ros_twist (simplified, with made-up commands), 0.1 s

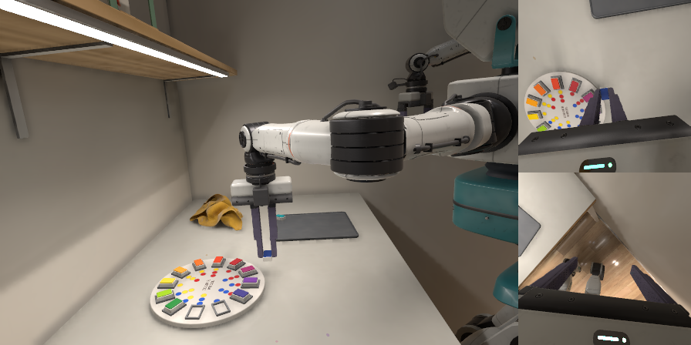R 407 -169 997, 0 0 -100, 0 -100 0, 128. L 311 525 839, 0 -1 -100, -57 -82 1, 19. Camera -257 863 1165, 84 -49 -21, -52 -85 -8

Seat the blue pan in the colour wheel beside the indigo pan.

right_twist: {linear: {x: 0.000, y: 0.000, z: 0.000}, angular: {x: 0.00, y: 0.00, z: 0.00}}
right_gripper: {position: 0.128}
left_twist: {linear: {x: -0.089, y: 0.223, z: 0.002}, angular: {x: -0.05, y: 0.05, z: 0.59}}
left_gripper: {position: 0.013}
